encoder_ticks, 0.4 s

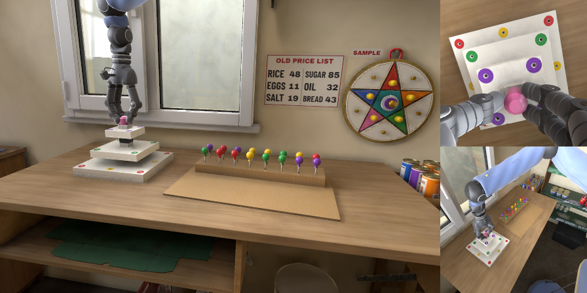R joints 110 18 -113 98 -70 17 98, 771 -2 1033, -1 1 -100, 33 95 1, 20, tips 0 -22 175, 15 18 177, -15 22 178. Torso joints 741. Base. Camera -104 -498 1196, 95 17 -26, 19 -98 2
3294,2253,761,3158,1246,2237,3159,20,0,-22,175,15,18,177,-15,22,178,741,0,0,2048

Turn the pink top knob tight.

3293,2255,761,3158,1246,2237,3162,26,0,-25,175,15,22,177,-15,26,178,740,0,0,2048
